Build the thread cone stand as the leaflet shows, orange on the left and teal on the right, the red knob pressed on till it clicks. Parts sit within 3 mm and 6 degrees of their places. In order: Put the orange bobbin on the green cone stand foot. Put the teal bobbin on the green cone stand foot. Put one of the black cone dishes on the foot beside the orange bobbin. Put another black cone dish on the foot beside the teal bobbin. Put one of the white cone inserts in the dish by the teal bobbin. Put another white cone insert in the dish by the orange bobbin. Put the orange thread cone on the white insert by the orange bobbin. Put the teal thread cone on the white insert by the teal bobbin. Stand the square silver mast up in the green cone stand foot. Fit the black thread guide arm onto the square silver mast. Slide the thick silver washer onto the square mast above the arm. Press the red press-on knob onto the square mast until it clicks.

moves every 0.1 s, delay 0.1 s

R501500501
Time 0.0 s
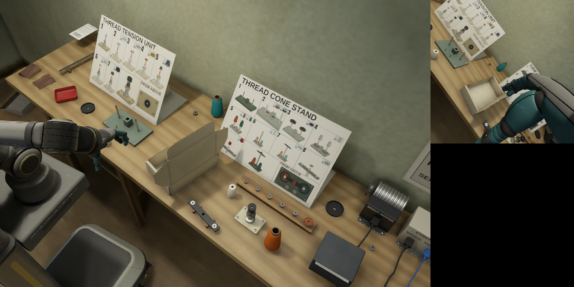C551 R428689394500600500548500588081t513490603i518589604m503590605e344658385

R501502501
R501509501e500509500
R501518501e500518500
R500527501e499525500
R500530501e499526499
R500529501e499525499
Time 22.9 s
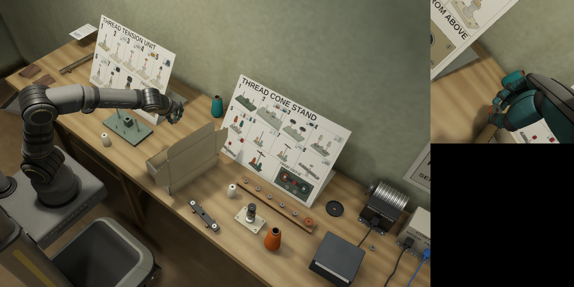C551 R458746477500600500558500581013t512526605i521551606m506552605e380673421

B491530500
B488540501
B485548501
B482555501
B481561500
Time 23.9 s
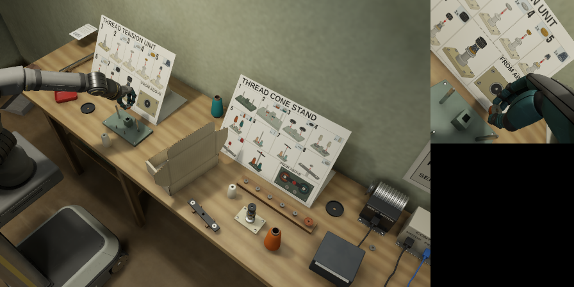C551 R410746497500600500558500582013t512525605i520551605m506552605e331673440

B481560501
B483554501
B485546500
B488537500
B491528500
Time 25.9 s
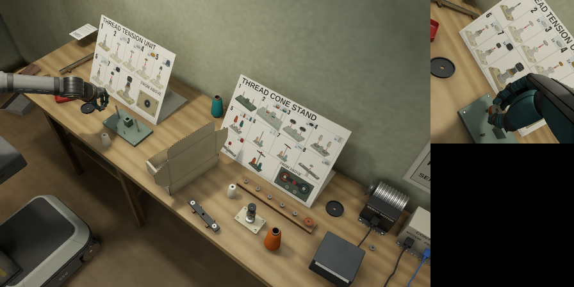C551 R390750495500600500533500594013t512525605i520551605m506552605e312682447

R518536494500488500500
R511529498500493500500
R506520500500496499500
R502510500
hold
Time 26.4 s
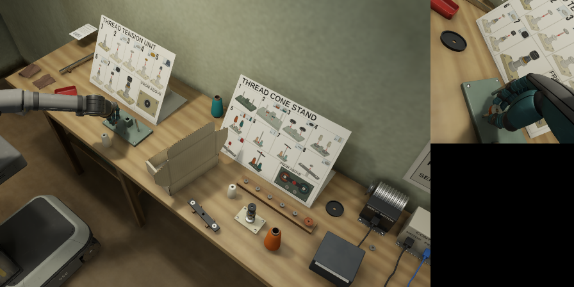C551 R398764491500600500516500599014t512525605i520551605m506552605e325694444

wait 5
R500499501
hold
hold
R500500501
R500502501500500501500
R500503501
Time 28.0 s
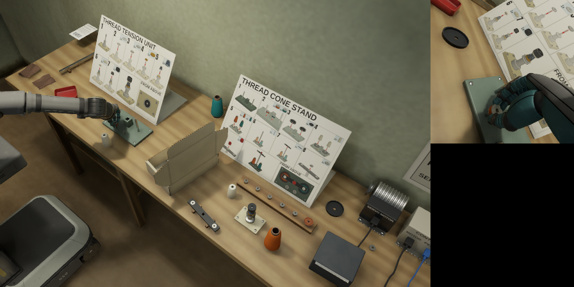C551 R398766492499600500516500599014t512525605i520551605m506552605e326695444

R499507501
R499507500
R500507500
R500507500
R500507500
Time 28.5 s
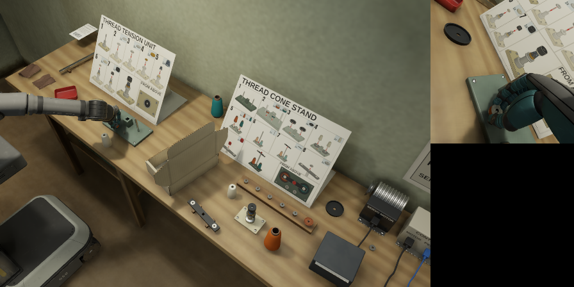C551 R398769492499600500516500599013t512525605i520551605m506552605e327696444

R500506500
R500506501
R500504501
R500500500i500495498m499496498
hold
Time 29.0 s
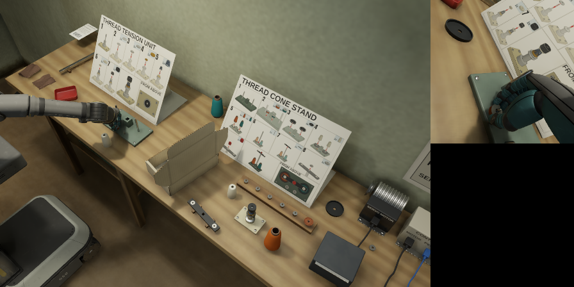C551 R398772492500600500516500599014t512525605i520551605m506552605e327697444

hold
hold
hold
R500500501
Ri499497499m500496499
Rt501505499i499498500m500498500
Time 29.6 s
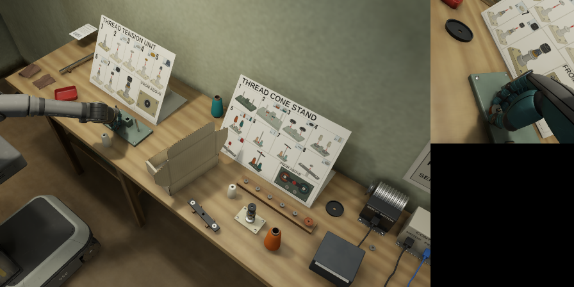C551 R398772492499600500516500599013t512525605i521550605m505551605e327697444

R500499501t500499500i500501500m500500499
Rm500501500
Rt500498500i500501500m500502500
R500495500t500498500i500502500m500503500
R500490500t500497500i500504500m500504500
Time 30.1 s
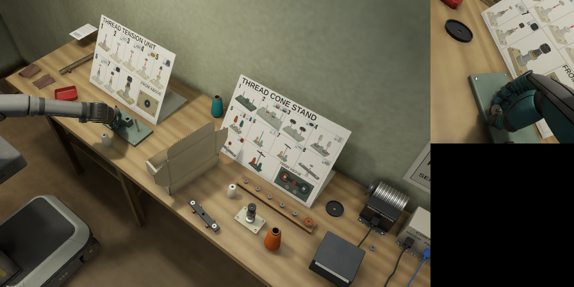C551 R398771492499600500516500599016t512523605i521552605m505553605e327696444

R500480500t500494499i500508500m500507500
R500472501m500505500
R496464503t501497499i499505500
R490459507t501501500i499501500m501500500
R482458513501501501500t501498500i499503500m501503500
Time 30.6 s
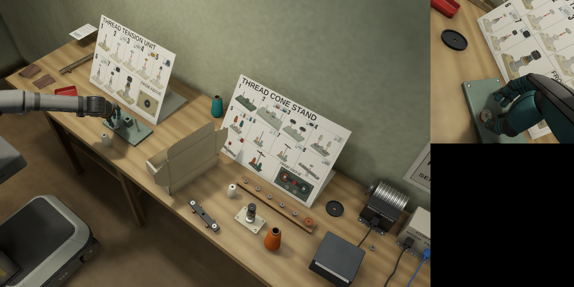C551 R398762492500600500516500599030t512517604i521560605m505560605e325693444

R474460521500503501500t500498500
R468467529500505501500t500498500i500502500
R464475538500506500500
R464485546500508500500
R465494553500509500500
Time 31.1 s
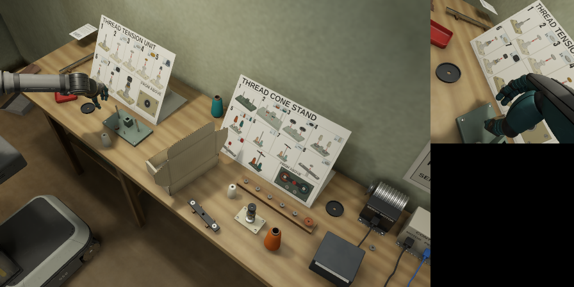C551 R386746502499600500521500598034t513516604i520562605m506563605e313682448

R466500557500511500500
R467503558500511500500
R467503558500512500500
R467504559500512500500
R467504559501512500500
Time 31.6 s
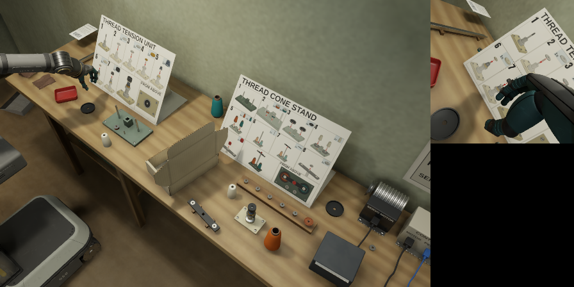C551 R370746526499600500536500593034t513516604i520562605m506563605e303676457

R467504559501512500500
R467504559501512500500
R467504559500512500500
R467504559500512500500
R467504559500512500500
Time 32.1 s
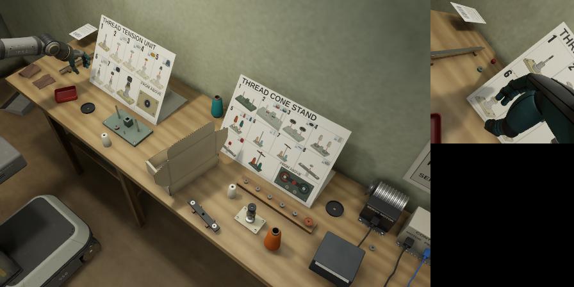C551 R355748552499600500553500585034t513516604i520562605m506563605e299676469

R473506557501512499500
R483511553501512499500
R499517547501513500500
R515524542500513500500
R528529536500513500500
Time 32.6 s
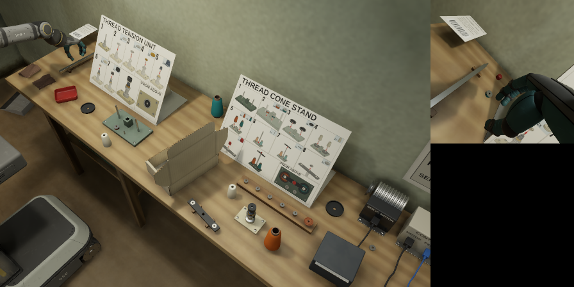C551 R345751576499600500567500574034t513516604i520562605m506563605e297683487

R535531531500512499500
R535528524501511500500
R530523518501509500500
R520515511
R511508505
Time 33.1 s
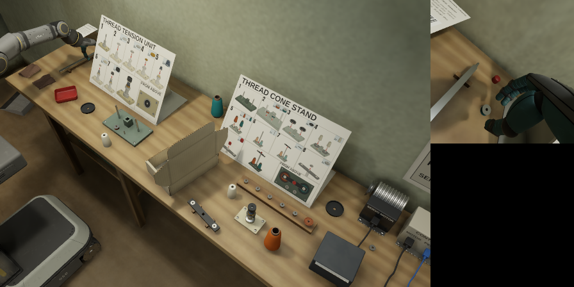C551 R358763590499600500579501561034t513516604i520562605m506563605e304703503

hold
hold
hold
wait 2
R501499498
hold
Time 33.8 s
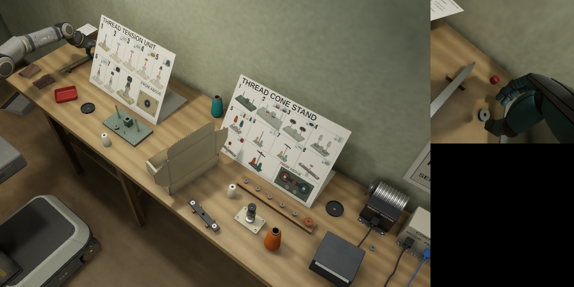C551 R360766591499600500580500559034t513516604i520562605m506563605e305707505

hold
R501500499
hold
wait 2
R501504500500501500500
R501509500
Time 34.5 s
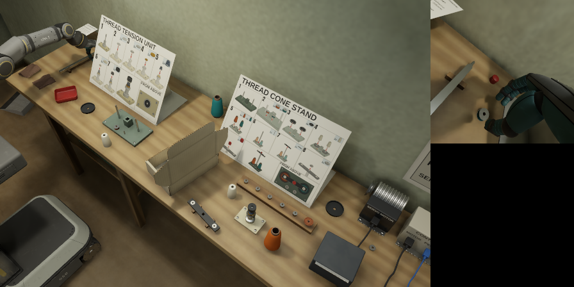C551 R361766591499600500581500559034t513516604i520562605m506563605e305707505

R502514500
R502517501
R502517501500500499500
R501516501
R500512500
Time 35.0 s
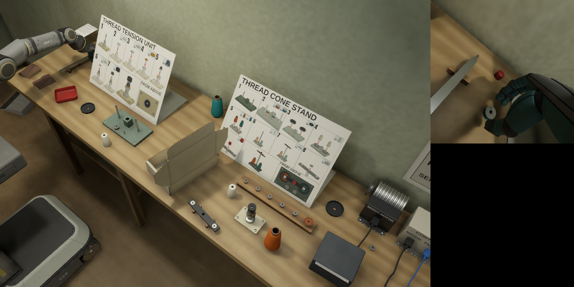C551 R361772591500600500581500559034t513516604i520562605m506563605e305709506

R500508500t500503500i500498500m500497500
R500505499t500505500i500495500m500495500
R501503499t500505500
Rt500505500i500495500m500495500
Rt500504500i500495500m500495500
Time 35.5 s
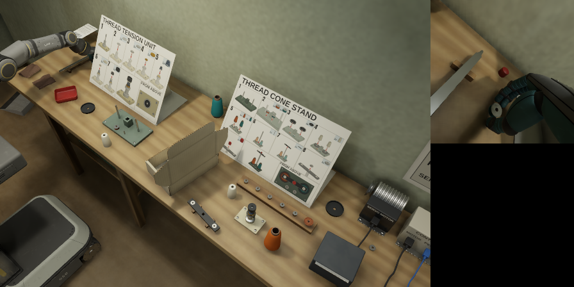C551 R361775592500600500581500559026t513520604i520558605m506558605e305711507

Rt500504500i500495500m500495500
Rt500505500i500495500m500495500
Rt500505500i500495500m500495500
R500501500t500505500i500495500m500495500
Rt500501500i500500499m500495500
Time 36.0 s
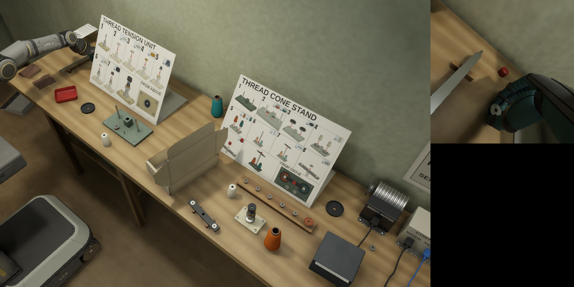C551 R361775591500600500581500559016t513523605i520552606m506551605e305711506

Rt500505499i500498499m499499499
Rt501509498i499496499m499498499
Rt501511497i499495499m499497498
R501497499
R500491499t501511497i499494498m500496498
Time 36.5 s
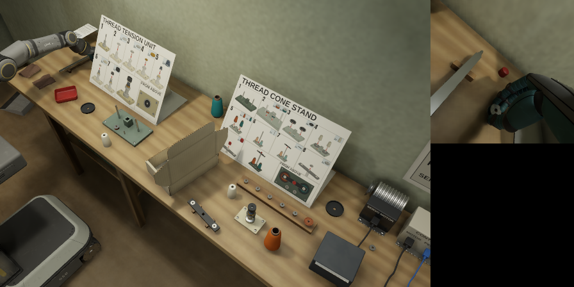C551 R361775592500600500581500559013t513524605i520551606m505550605e305711506

R495482496t501509498m500497499
R489474491t501507498i499495498m500498499
R480468484
R473465478500501500500i499495499
R467464473
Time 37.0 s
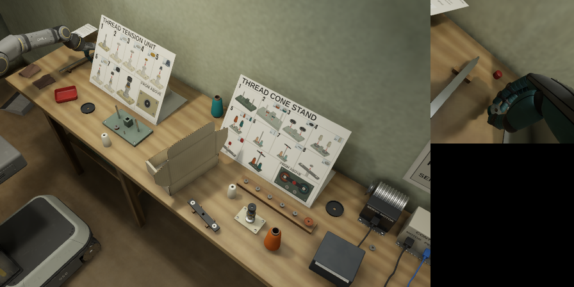C551 R357766588500600500581499559013t513524605i520551605m505549605e303702503

R465464469t501509498i499494498e477455468
R472466465499502501500i499493498m500497499
R482469462499504501500t501510498
R500475458499507501500
R515480454499509501500
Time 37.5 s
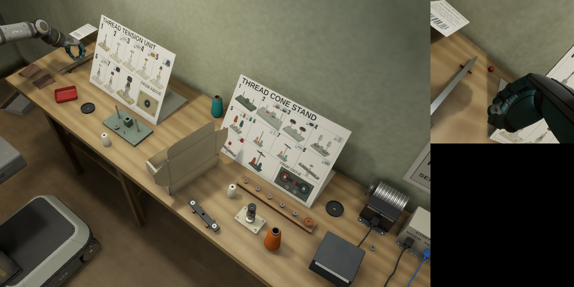C551 R345751573500600501583499556013t512525605i520551606m505549605e293683490

R528484451499511500500
R534486450499512500500
R537488449500512500500t501509498
R539488448500512501500t501508498i499494498
R539488449500512500500m500498499
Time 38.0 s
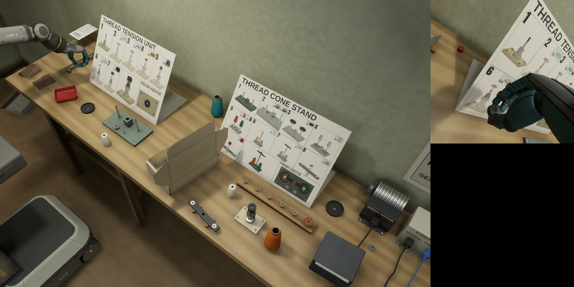C551 R358745552500600500591500541013t512525605i521551606m505549605e291676478

R539488449499512500500
R538488449499512500500
R538488449499512500500t501508498i498495498
R538488449500512500500
R538490450500512500500
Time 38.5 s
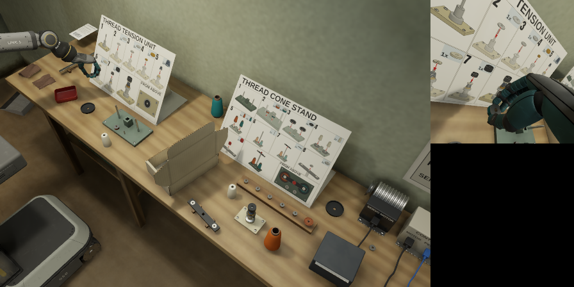C551 R375739529500600500597500524013t512524605i520551605m505550605e292674471

R537497450500510500500
R535505452500508500500
R533516453500506500500
R531524454
R530532455
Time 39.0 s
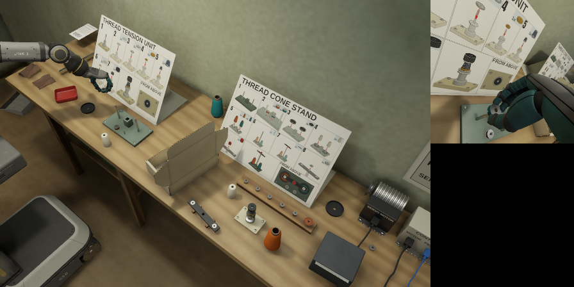C551 R391741508500600500599500511013t512524605i520551605m505550605e296675468

R529535456
R528537458
R526536461
R522533467
R517529474
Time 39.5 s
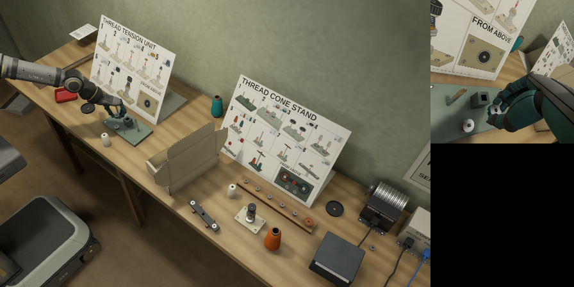C551 R403756489499600500599501510013t512524605i520551605m505550605e306679467

R511523483
R506517491
R502509497
hold
hold
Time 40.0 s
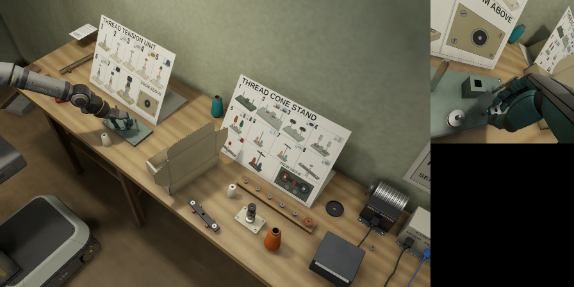C551 R407765483500600500599500510013t512524605i520551605m505550605e313683465

hold
hold
hold
hold
R500500501
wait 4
R500501501
R500502501
R500503501
R501504501
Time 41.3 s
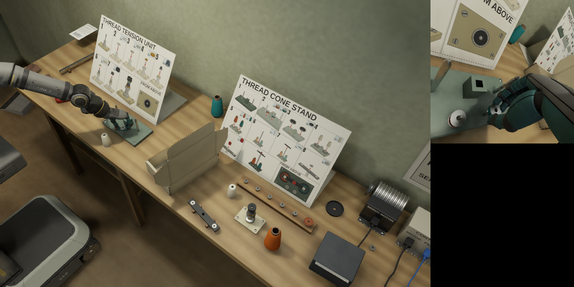C551 R407765484500600500599500510013t512524605i520551605m505549605e313683465

R501505500
R500506500
R500507500
R500507500
R500507500
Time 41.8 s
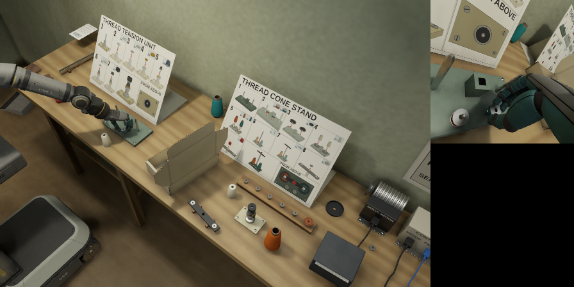C551 R407768484500600500600500510013t512524605i520551605m505549605e314683465

R500506500
R500507500
R500507500
R500507500
R500506500
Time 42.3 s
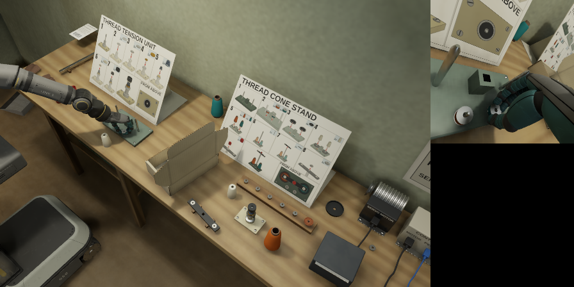C551 R407771484500600500599500510013t512524605i520551605m505550605e315684466

R500504500
R500503500
R500500500t501509497i499494498
hold
hold
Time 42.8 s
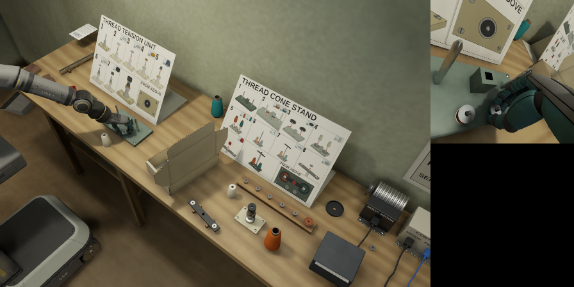C551 R407772484500600500600500510013t512525605i520551605m505550605e315685466

Rt501509498
hold
hold
R500499500t501506499i500496499
Rt500501500i500499500m500499500
Rt500499500i500501500m500501500
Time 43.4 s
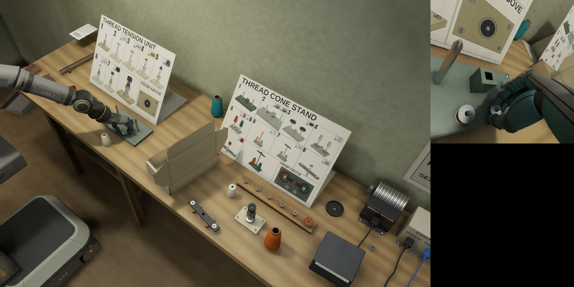C551 R407772484500600500600500510013t512524605i520551605m505549605e315685466

R500498501t500499500i499502500m500502500
R500493501t500498500i499502500m500502500
R500487500t500498500i500503500m500503500
R501478500t500494500i500507500m500509500
R500470500t500496500
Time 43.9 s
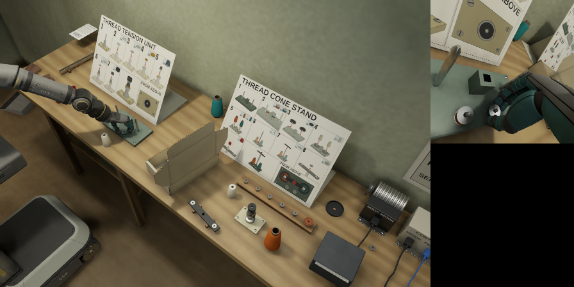C551 R407770484500600500599500510019t512522605i519554606m505552605e314684466

R499464501
R495464501t501501500i500501500m500501500
R487471504t501495500i501505500m500505500
R477480507t500490500i501511500m500511500
R464493511t500485500i500515500m500516500
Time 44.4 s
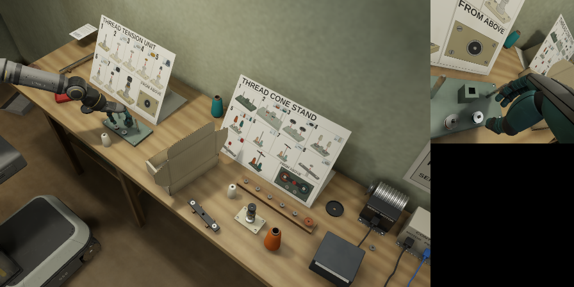C551 R405756484500600500599500510030t513518605i520561606m505561605e308680464

R454503514t500482500i500517500m500517500
R447510517m500512500
R445513521
R449514528
R454514535
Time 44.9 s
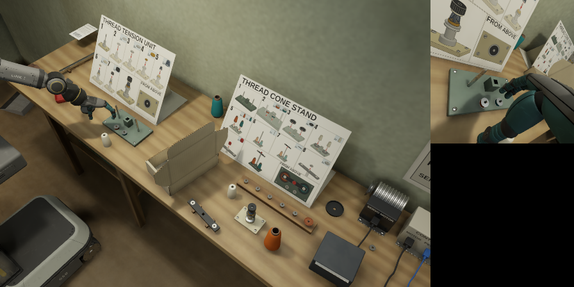C551 R386756490501600500600499510072t513497605i520581606m505581605e294673463

R462514543
R467515549
R473514551
R476513549
R481510540
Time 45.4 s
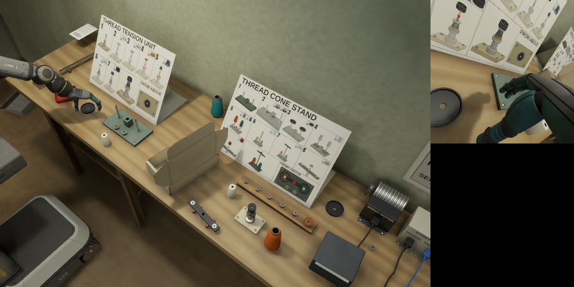C551 R368763509500600500599500510073t513496605i520581606m505582605e288672467

R486508530
R493505517
R497502508
hold
hold
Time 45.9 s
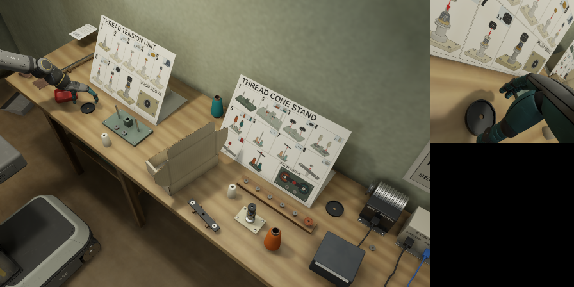C551 R362766521500600500600500510073t513496605i520581606m505582605e289674473

hold
R501504500
R500509500
R500515499500499500500
R500517499
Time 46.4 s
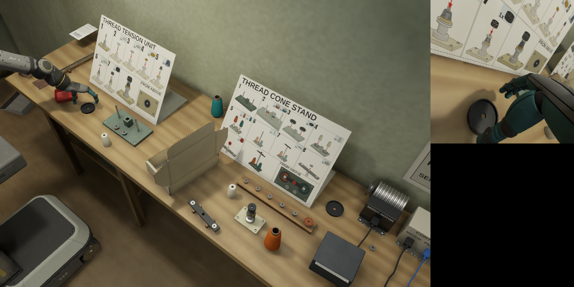C551 R362768521500600500600500510073t513496605i520581606m505582605e289674473

R501518499
R501516500
R500512500
R500508500t500501500i500499500m500498500
Rt500503500i500497500m500495500
